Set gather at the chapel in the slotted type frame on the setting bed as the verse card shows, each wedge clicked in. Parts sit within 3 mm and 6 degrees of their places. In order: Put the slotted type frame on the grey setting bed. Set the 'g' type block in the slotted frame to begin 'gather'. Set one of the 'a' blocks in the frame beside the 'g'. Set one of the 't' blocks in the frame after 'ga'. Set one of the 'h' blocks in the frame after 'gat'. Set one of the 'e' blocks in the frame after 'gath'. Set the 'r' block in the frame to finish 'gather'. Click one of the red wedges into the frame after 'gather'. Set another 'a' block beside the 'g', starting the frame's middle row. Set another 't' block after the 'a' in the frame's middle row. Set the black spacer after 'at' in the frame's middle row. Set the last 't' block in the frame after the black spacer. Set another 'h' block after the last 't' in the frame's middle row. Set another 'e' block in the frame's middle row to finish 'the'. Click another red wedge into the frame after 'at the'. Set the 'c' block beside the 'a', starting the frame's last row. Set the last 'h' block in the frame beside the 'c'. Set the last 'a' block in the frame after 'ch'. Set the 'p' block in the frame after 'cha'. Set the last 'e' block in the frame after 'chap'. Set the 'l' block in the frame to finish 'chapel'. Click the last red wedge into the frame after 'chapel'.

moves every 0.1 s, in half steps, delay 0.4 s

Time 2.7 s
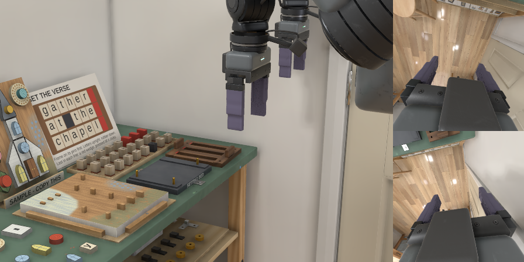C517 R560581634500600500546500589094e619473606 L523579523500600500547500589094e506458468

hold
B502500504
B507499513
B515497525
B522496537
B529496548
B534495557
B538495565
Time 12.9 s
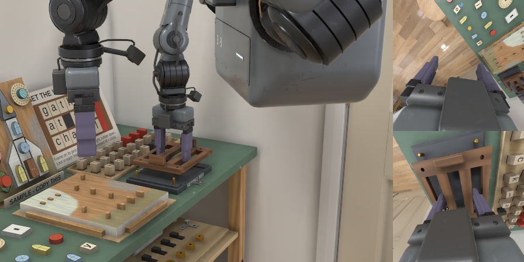C517 R485632617500600500412500547064e501490632 L455579490500600500481500598094e476458436

hold
hold
hold
hold
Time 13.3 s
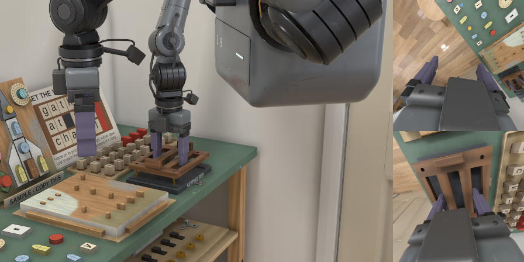C517 R483633613500600500412500547064e501492633 L455579490500600500481500598094e476458436

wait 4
R502502500
R502504500
R500506500
R498508502
R500510500
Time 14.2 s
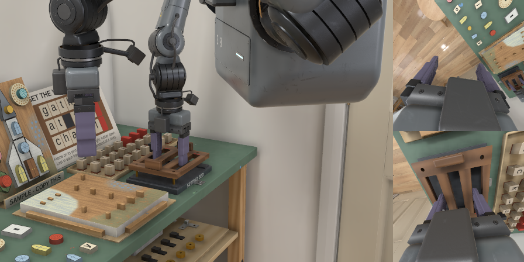C517 R483633613500600500412500547064e501492633 L455579490500600500481500598094e476458436

R502512502
R500510502
R500508502
R500508502
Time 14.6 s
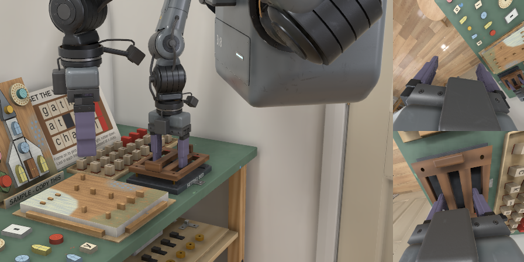C517 R483635613500600500412500547064e500493633 L455579490500600500481500598094e476458436

R502508500
hold
R500502502500500498512
hold
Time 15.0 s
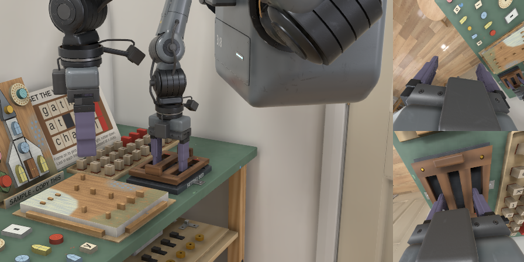C517 R483637613499600500412499547064e500496633 L455579490500600500481500598094e476458436

hold
hold
hold
hold
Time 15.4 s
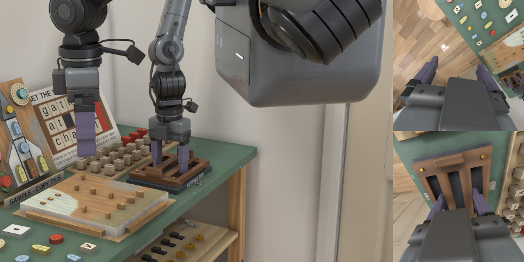C517 R483638613500600500412500547064e499497634 L455579490500600500481500598094e476458436

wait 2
R500480500500500500460
R500460502500498500460
R496454517500488500460
R490458533500474500500
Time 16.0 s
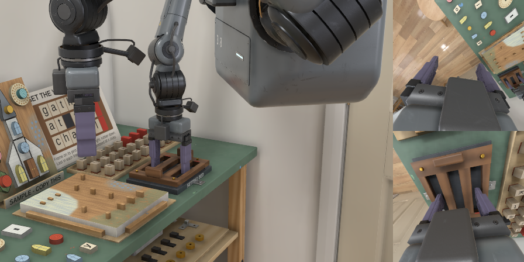C517 R483638613500600500412500547076e499497634 L455579490500600500481500598094e476458436

R479474563500450500500
R471492594500426500469
R467500613498412500500
R466500621498406500500
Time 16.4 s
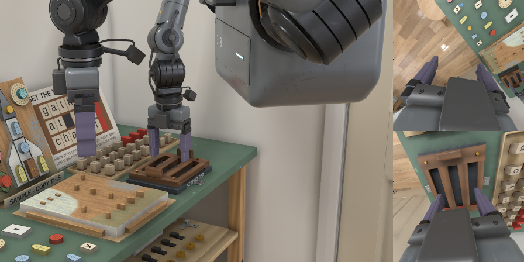C517 R483630616500600500409500540068e501490632 L455579490500600500481500598094e476458436

R462500625500402500500
R462500623500402500500
R465500615500408502500
R472500602500418502500
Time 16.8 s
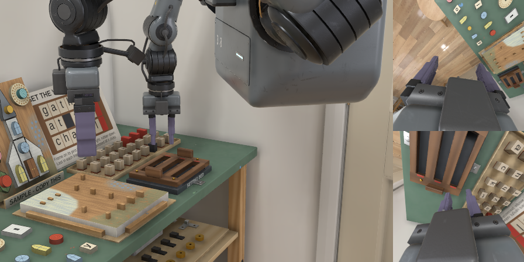C517 R476628637500600500401500484036e500486630 L455579490500600500481500598094e476458436

R479508575502440500500
R487514546502464500500
R494520519500484500500
R498520504
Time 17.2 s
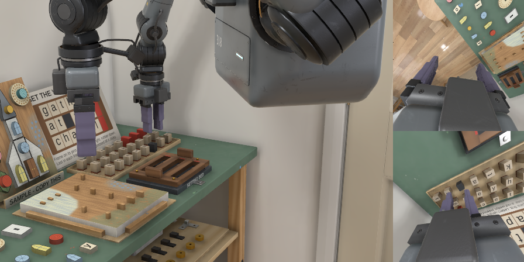C517 R469628664500600499437500423029e494492631 L455579490500600500481500598094e476458436

R500514500502500502500
R500508500
hold
hold
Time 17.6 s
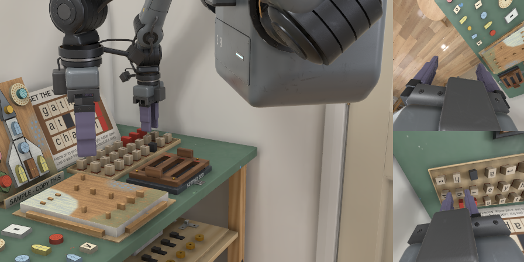C517 R466631672501600499457500410029e492499633 L455579490500600500481500598094e476458436

hold
R498506500
R498514500500498500500
R500518500
R500520500
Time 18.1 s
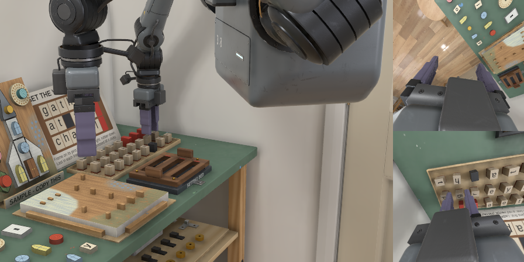C517 R466633672500600500457500410029e492501633 L455579490500600500481500598094e476458436

R500514500
R500510500
hold
hold
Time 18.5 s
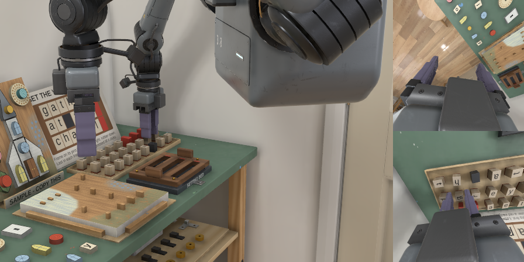C517 R466636672500600500458500409029e492503633 L455579490500600500481500598094e476458436

R500498500500500500470
R500500500
hold
hold
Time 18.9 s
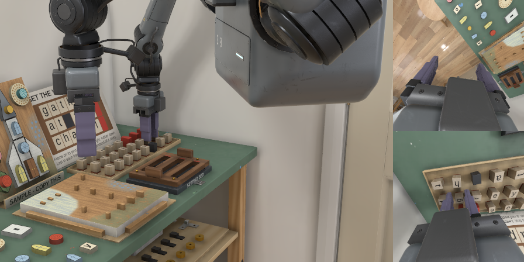C517 R466638672500600500458500409029e492505634 L455579490500600500481500598094e476458436

hold
hold
hold
hold
R500486500
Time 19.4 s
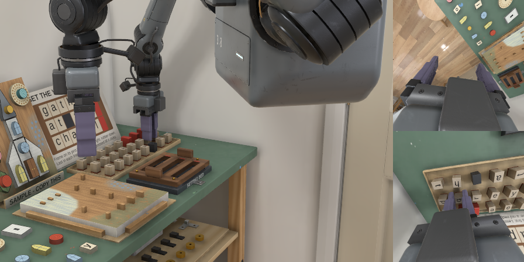C517 R466638672500600500458500409019e492505634 L455579490500600500481500598094e476458436

R500470500
R500452500
R500444498500498500500
R501450488500490498500
R503464471498480498500
R503482443498462500500
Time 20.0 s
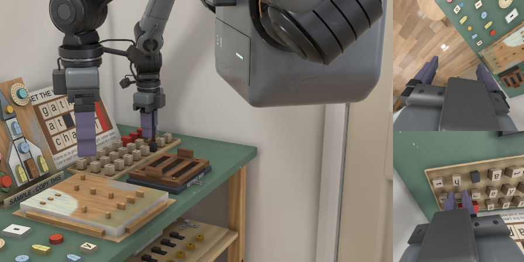C517 R466634672500600500458500409019e492502633 L455579490500600500481500598094e476458436

R505496419500444500500
R505500403500434500500
R506500399498428500500
R506500397498426500500
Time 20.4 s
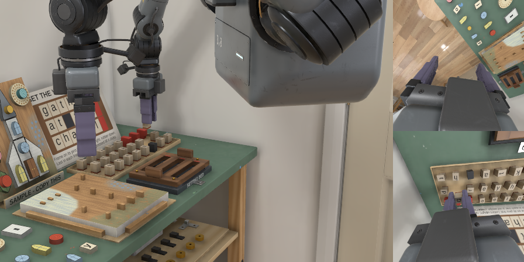C517 R466624669500600500465500406019e491491630 L455579490500600500481500598094e476458436

R508500394500426500500
R508500394500426500500
R506500395498426498500e469486479
R504500401498432498500e470492481
